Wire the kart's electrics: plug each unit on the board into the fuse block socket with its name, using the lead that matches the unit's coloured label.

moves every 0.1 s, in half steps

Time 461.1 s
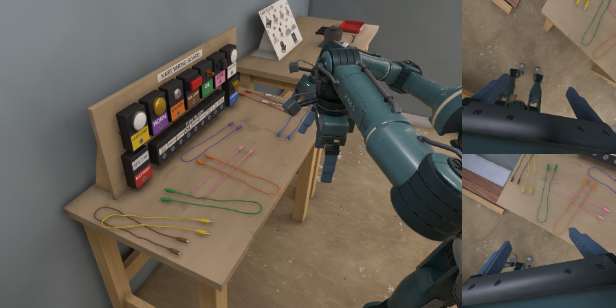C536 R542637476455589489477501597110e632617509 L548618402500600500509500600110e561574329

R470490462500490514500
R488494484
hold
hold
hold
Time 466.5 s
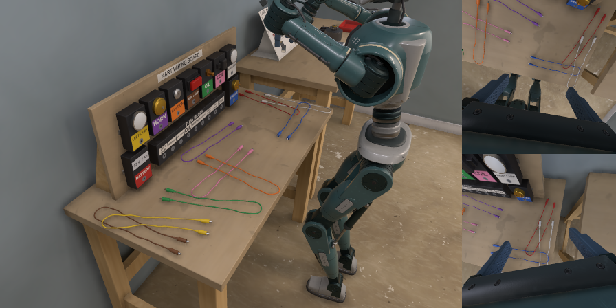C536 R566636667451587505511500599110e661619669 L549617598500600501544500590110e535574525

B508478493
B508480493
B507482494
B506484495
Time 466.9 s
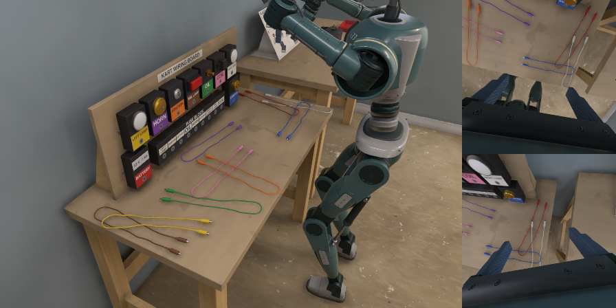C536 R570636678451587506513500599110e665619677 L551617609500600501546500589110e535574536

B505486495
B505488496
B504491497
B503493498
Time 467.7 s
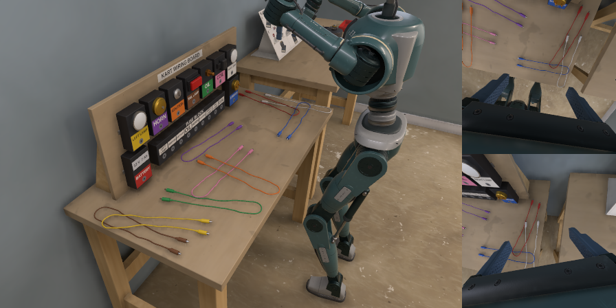C536 R572636686451587507514500599110e668619684 L553617617500600500547500588110e536574544

R504508499500502500460 L492508491501500501460
R510520502500504500460 L484518483501500504460
R517538503500508500460 L471536467504500507460
R521552502500510500460 L460550452505502511460
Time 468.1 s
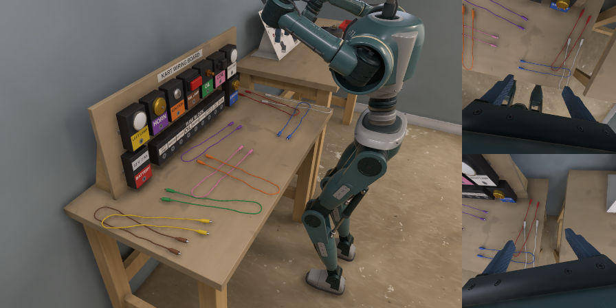C536 R574640686451587508517500599091e672617683 L549621614497600502547500588089e533575540

R524562499500510500460 L448562439508502514460
R521560499500508500460 L438570432507502516460
R516546502500506500460 L436574429508502517460e467526413
R510530502500504500464 L437576427508502517466e473528410
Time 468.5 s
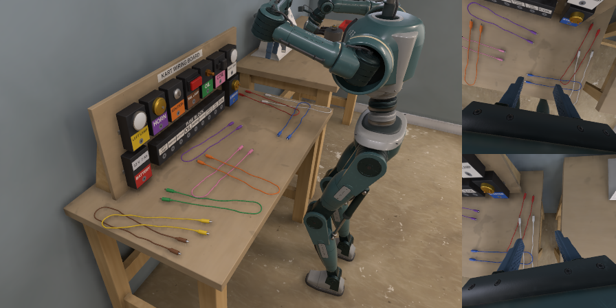C536 R578652686452587512523500597055e680609681 L537635601486599508549500587053e524581523

R506514500 L437574427508502517500e479532410
L437574427509502516500e484538410
L438574429509502516500e491538412
L438576429508502517500
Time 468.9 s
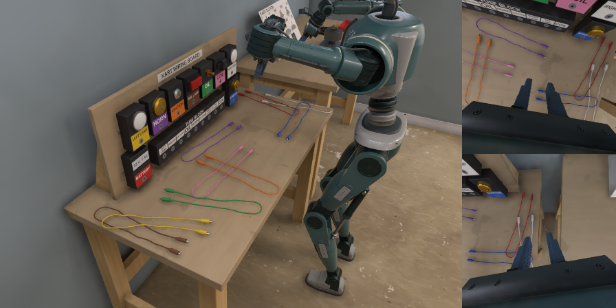C536 R579654686452587512524500597028e681608680 L524651586475596516550499587028e521588505

L438576429508502517500
L440576430507502516500
L441578429507502516500
L440578430508504517500
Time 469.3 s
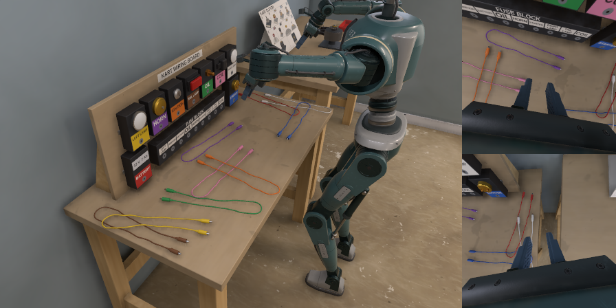C536 R579654686452587512524500597028e681608680 L511667572464591522552500586028e521599487

L440578430509502516500e523542426
L441578429509502516500e526536434
L441578429509502516500
L440578430509502516500
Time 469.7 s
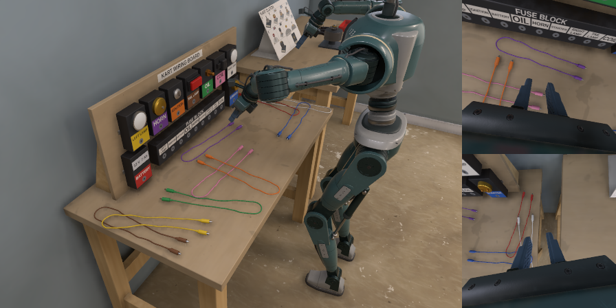C536 R579654686452587512524500597028e681607680 L498683558455584529553499585028e527607473

L441578432508502517500
L443578433508502517500
L448574442508502514500
L455570455507502510500
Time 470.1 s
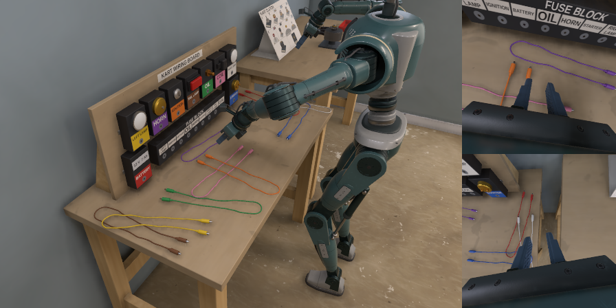C536 R579654686452587512524500597028e681608680 L486700544447577535554500584028e532615465

L467560474504502507500
L478550488
L486534497500500503500
L491520503
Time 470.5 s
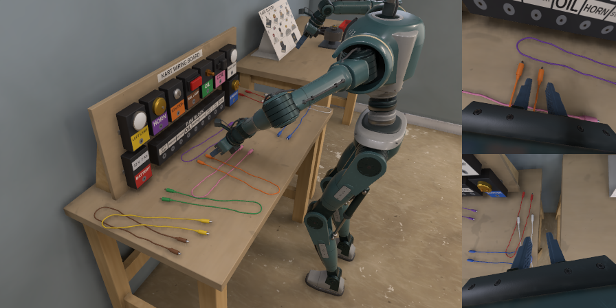C536 R579654686452587512524500597028e681608680 L480711541444575537555500583028e532622466

hold
L499502501
L500500500
hold
L500502503
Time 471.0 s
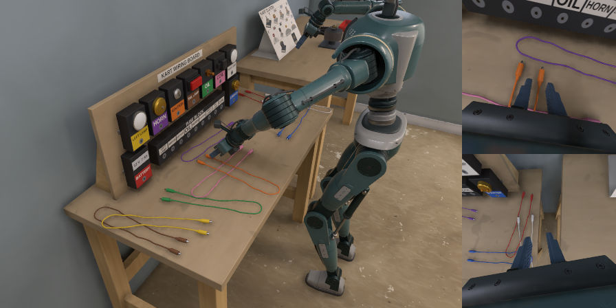C536 R579654686452587512524500597028e681608680 L480712541444574536555500584028e532622467

L491506508e491498511
L484514515e487504521
L475522520503502500500e483514532
L474526522e486516532
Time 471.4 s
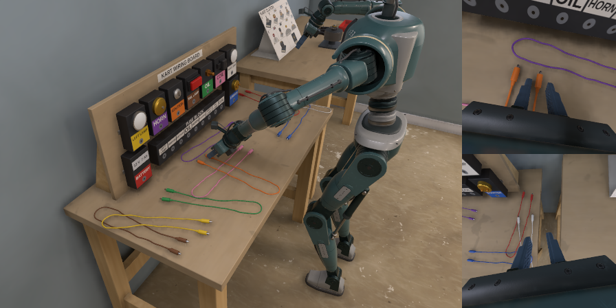C536 R579654686452587512524500597028e681608680 L476715545445574538556499583028e529624471

L477524516e488518531
L486518511e494514520
L493510504
hold
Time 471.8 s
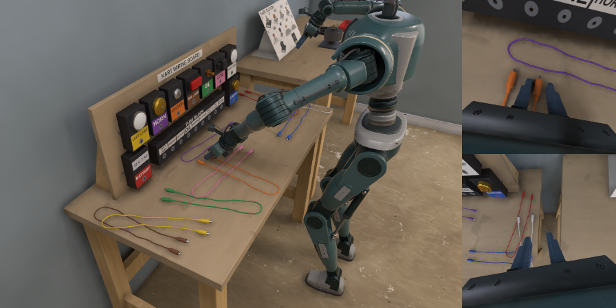C536 R579654686452587512524500597028e681608680 L474718546445574538556499583028e528626476

hold
L499500501499500501472
hold
hold
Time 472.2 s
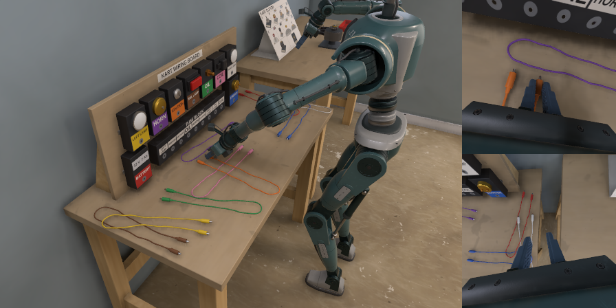C536 R579654686452587512524500597028e681608680 L474718547444574538556500583012e528626476

hold
hold
hold
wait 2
L500494500
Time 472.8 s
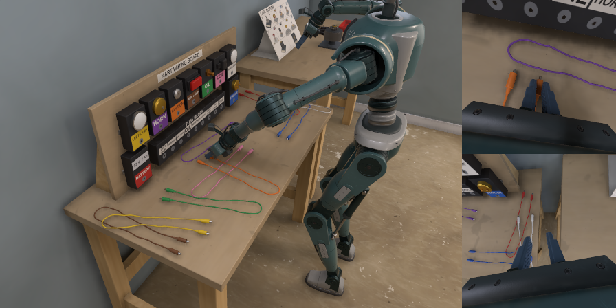C536 R579654686452587512524500597028e681608680 L473718547444574538556500583012e528626476

L499484499
L496468496
L493456490500498500500
L482450473501496499500
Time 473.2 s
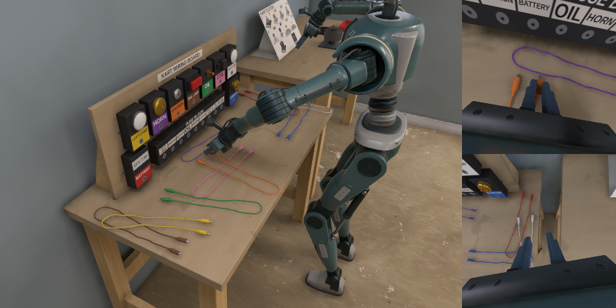C536 R579654686452587512524500597028e681608680 L472711545444574537555500583012e528623474

L470452457500494497500
L454462442499490499500
L444476437500488500500e502472490
L439492450500490500500
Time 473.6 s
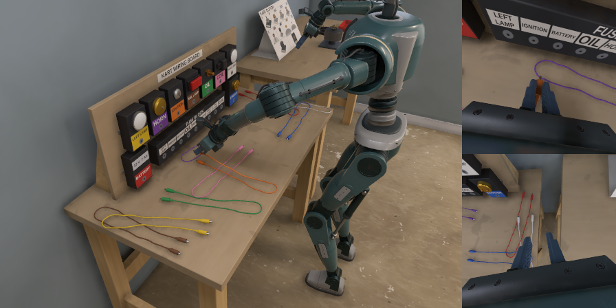C536 R579654686452587512524500597028e681608680 L462704534442574533549499587012e529615469

L440504471500494500500
L446510496e483510532
L456510509
L471506513
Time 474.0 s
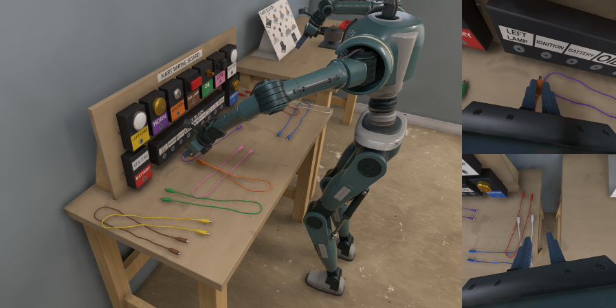C536 R579654686452587512524500597028e681608680 L452706533442575532548499588012e526616475

L481502509
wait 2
L500500500
hold
L499500501
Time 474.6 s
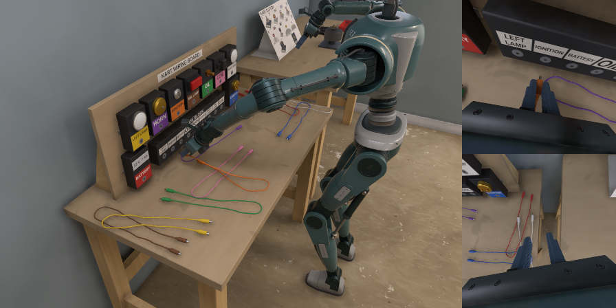C536 R579654686452587512524500597028e681608680 L450706534442575532548499588012e524616478

L496496504
L488494508499498501500
L480492514e494502517
L475490518e494504520
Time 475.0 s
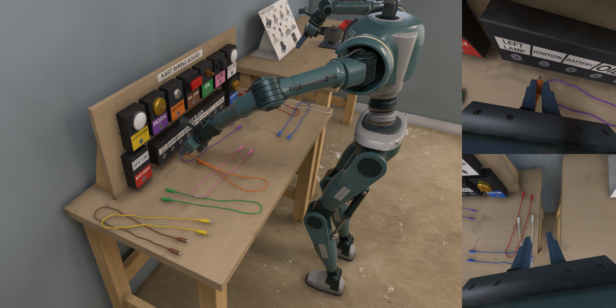C536 R579654686452587512524500597028e681608680 L448705536441574531547500588012e524616480

L480492514e495502515
L487496510e495502513
Le498504504
hold
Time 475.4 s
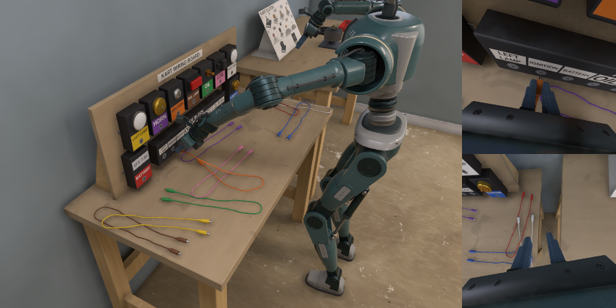C536 R579654686452587512524500597028e681608680 L445704538441574531547500588012e523616483

L500500500
hold
hold
L497502500
L496502501
